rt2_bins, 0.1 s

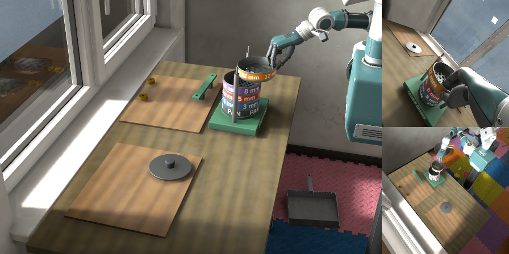R 358 -283 217, 25 11 -96, 88 39 27, 0, tips 15 39 123, 24 51 125, 6 50 125, -10 43 56, -22 42 51. Base. Camera 190 1451 1052, 22 -81 -54, -96 -27 0

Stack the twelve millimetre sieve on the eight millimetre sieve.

0 132 128 127 128 128 128 254 128 128 128 128 128 128 128 128 128 128 128 128 128 128 128 128 128 128
